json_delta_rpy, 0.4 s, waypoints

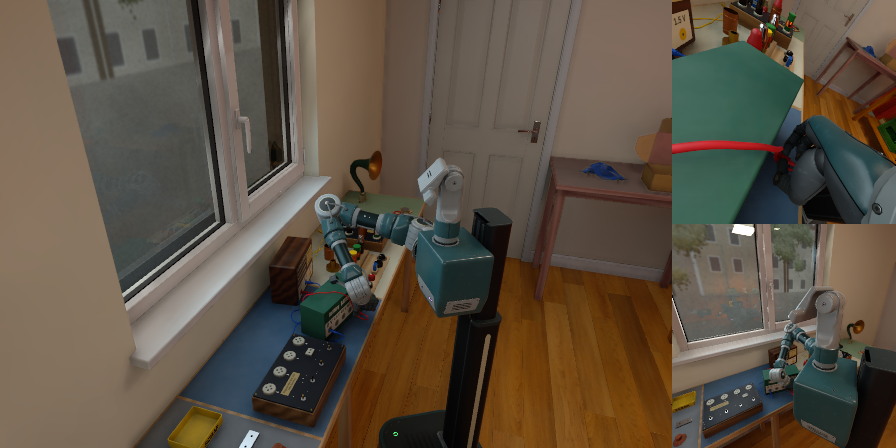R 268 -196 31, 13 -11 -98, -66 -75 0, 0, tips 18 35 106, 19 54 108, 6 45 62, -10 43 56, -22 42 51. Base. Camera 613 1136 1084, -17 -88 -45, -98 20 -1

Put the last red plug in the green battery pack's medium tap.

{"arm": {"position": {"x": 10.1, "y": -9.2, "z": 0.4}, "rotation": {"roll": -0.1, "pitch": -0.2, "yaw": 0.0}, "thumb": {"thumb_x": 2.0, "thumb_y": 17.0, "thumb_z": -9.1}, "index": {"index_x": 5.2, "index_y": -18.0, "index_z": -14.9}, "middle": {"middle_x": 0.0, "middle_y": -0.8, "middle_z": 0.5}, "ring": {"ring_x": -0.2, "ring_y": 0.3, "ring_z": -0.3}, "little": {"little_x": 0.7, "little_y": -0.9, "little_z": 0.6}}}
